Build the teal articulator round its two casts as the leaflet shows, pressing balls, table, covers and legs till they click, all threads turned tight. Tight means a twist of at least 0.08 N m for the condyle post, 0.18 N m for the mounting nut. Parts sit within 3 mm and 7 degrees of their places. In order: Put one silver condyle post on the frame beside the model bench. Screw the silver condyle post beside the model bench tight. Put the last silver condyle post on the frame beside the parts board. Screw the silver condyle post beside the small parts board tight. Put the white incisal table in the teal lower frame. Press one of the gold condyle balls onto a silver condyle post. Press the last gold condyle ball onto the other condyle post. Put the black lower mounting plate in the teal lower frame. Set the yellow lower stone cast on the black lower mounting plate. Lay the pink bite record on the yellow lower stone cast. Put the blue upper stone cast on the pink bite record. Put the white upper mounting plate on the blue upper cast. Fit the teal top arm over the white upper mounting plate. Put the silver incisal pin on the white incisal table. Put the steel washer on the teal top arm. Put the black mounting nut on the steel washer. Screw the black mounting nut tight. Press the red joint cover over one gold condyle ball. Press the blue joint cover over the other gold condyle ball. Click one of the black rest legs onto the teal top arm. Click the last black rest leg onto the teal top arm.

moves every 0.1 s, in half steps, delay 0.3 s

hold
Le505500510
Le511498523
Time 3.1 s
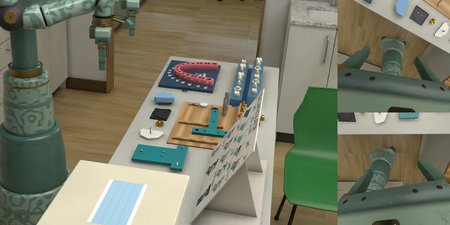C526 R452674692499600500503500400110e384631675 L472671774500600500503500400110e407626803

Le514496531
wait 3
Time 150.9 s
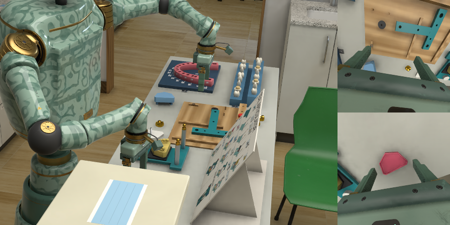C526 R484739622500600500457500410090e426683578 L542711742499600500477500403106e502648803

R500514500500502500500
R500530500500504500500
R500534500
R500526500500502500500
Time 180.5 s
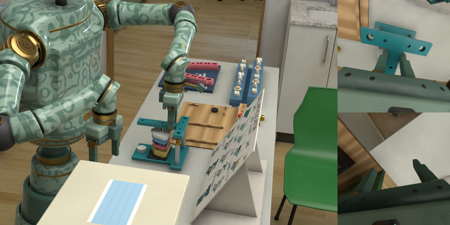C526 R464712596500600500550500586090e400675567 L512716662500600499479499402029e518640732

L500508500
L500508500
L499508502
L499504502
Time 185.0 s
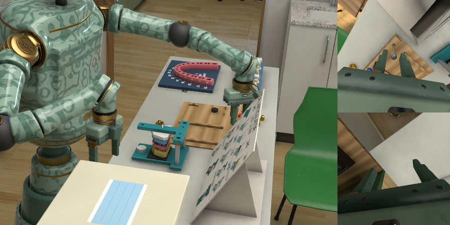C526 R464712596500600500550500586090e400675567 L569722683500600499405500469030e518658734

hold
hold
hold
hold
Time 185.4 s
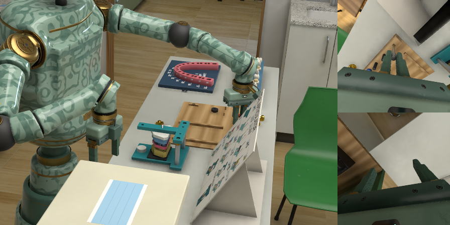C526 R464712596500600500550500586090e400675567 L570722683500600499405500469013e518659734

hold
L498470499
L498440499500502500500
L494412498500514500500
L489396494500528500500
L478386483500538500500e498438499
L464386471500542500500
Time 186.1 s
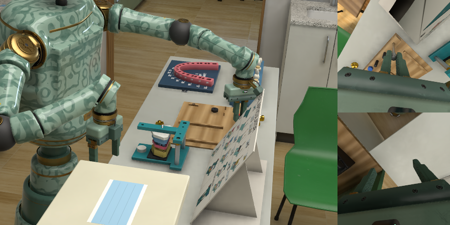C526 R464712596500600500550500586090e400675567 L570716683500600499405500469012e519656735

L441398459500542500500
L420416451502542501500
L400440454502544501500
L384462461500544500500
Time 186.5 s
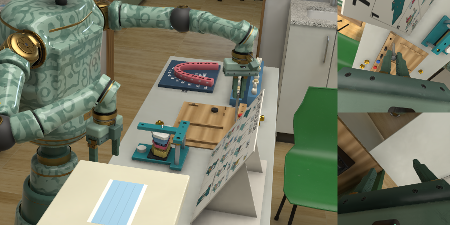C526 R464712596500600500550500586090e400675567 L565692679500600499400500495012e519643735

L376480473499542502500
L370490481501542503500
L368498489501542503500
L366502493501542503500
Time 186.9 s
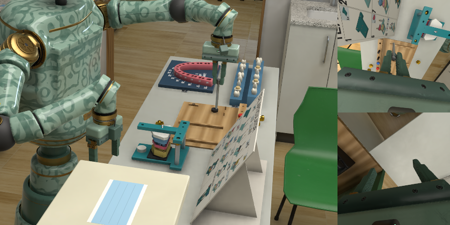C526 R464712596500600500550500586090e400675567 L541677668501600499405501531012e518635737

L367510495501542503500
L370522498501542503500
L380542502499542502500
L395558501499540502500
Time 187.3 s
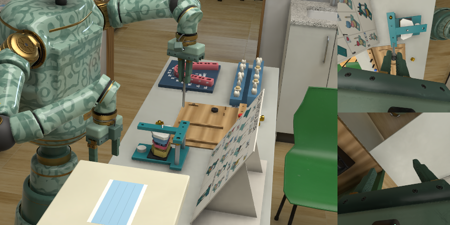C526 R464712596500600500550500586090e400675567 L517677666501600500417501556012e518633738

L431562502501532503500
L468554501501520503500
L489532500
L497510501500502500500
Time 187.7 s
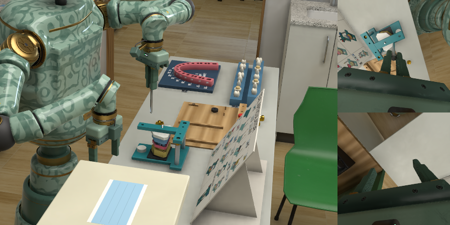C526 R464712596500600500550500586090e400675567 L489687666501600500441501581012e518640733

hold
hold
hold
L499504502
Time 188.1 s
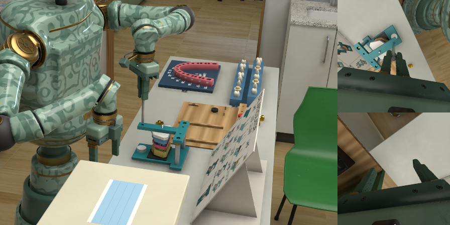C526 R464712596500600500550500586090e400675567 L487693666500600500446500584012e518643732

L499508504
L499508504
L499508502
L500508500
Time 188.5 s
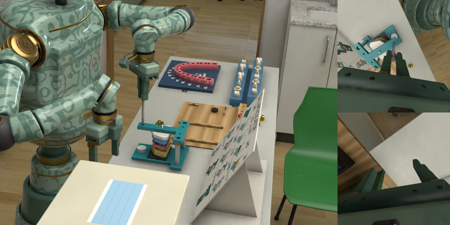C526 R464712596500600500550500586090e400675567 L487693667500600500446500584012e518643732

L500508500
hold
hold
hold
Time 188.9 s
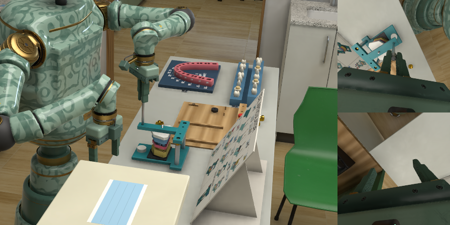C526 R464712596500600500550500586090e400675567 L487696667500600500446500584012e518645732

L500518500
L500536500e501536498
L500548500
L499552502
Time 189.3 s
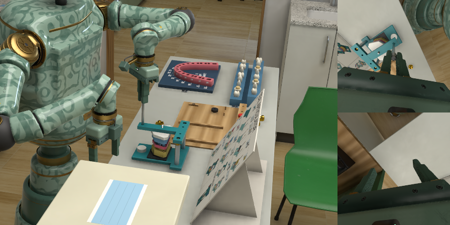C526 R464712596500600500550500586090e400675567 L487696667500600500446500584012e518645732

L499554502
L499552502
L500544500
L500532500
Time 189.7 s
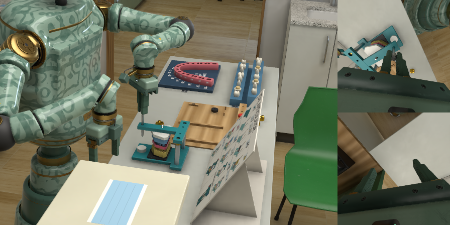C526 R464712596500600500550500586090e400675567 L487707667500600500446500584012e518654732

L500518500
hold
hold
L500500500500500500517
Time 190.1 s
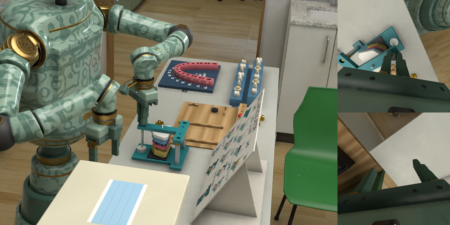C526 R464712596500600500550500586090e400675567 L487716667500600500446500584012e517661733

hold
hold
hold
hold
L499498502
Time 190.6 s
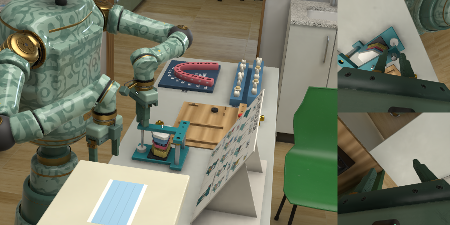C526 R464712596500600500550500586090e400675567 L487716667500600500446500584029e517662733

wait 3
L498482499
L502462507500502500500
L516450536500508500500e512472537
L534452570500516500500
L547468597500520500500
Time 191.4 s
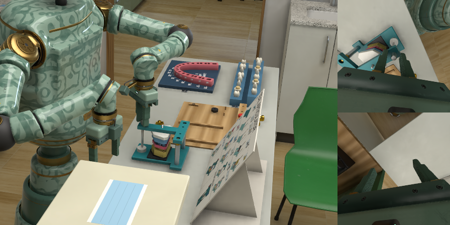C526 R464712596500600500550500586090e400675567 L487715667500600500446500584029e518661733

L553486610502522501500
L554496612502522501500
L555500615502522501500e481518632
L556502617502522501500
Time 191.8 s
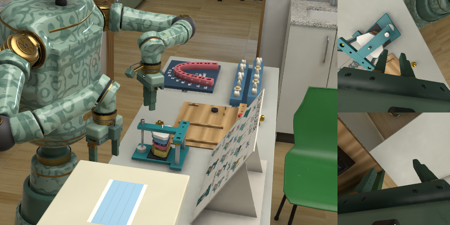C526 R464712596500600500550500586090e400675567 L494705680500600500455500589029e520656748

L555506617503522499500
L555508615503522499500
L555512615502522501500
L553516614502522501500
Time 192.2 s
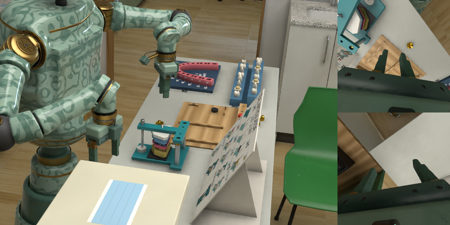C526 R464712596500600500551500586090e400675567 L506705704499600499470500596029e516659776

L553522614501522498500
L553528610501522498500
L555536610502522501500
L551550602502522501500
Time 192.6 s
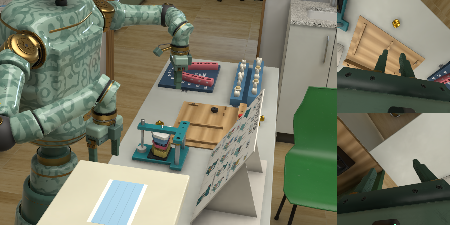C526 R464712596500600500550500586090e400675567 L518708729499600500487500599029e504660800

L548564595501522498500
L539580579501522498500
L529590560501520498500
L517582534501516498500
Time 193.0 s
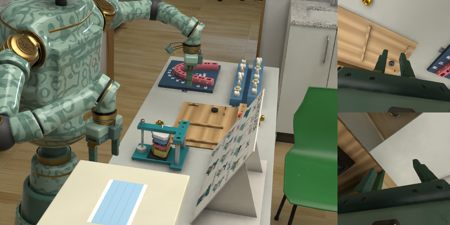C526 R464712596500600500550500586090e400675567 L530716752499600500503500600029e491658813

L508562514501512498500
L501532503
L498510499500502500500
L498500499
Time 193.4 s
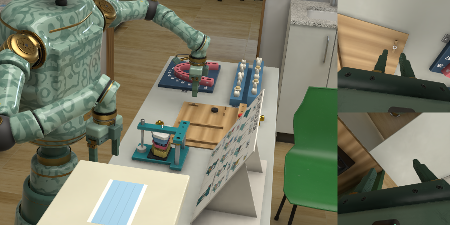C526 R464712596500600500550500586090e400675567 L537735766499600500518500598029e488661815

hold
hold
hold
L496510500
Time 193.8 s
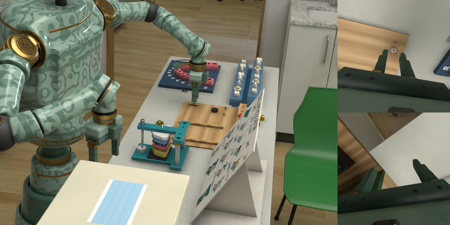C526 R464712596500600500550500586090e400675567 L537738766499600500520500598029e488661815

L494522500
L494524500
L498520499
L498512499
L498504499
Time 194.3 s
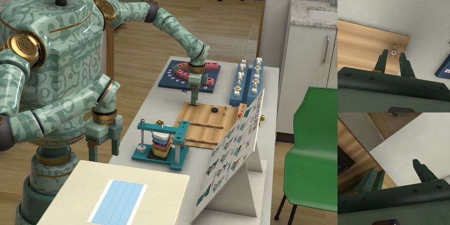C526 R464712596500600500550500586090e400675567 L536741766499600500520500598029e488662815

hold
L500500500498500499470
hold
hold
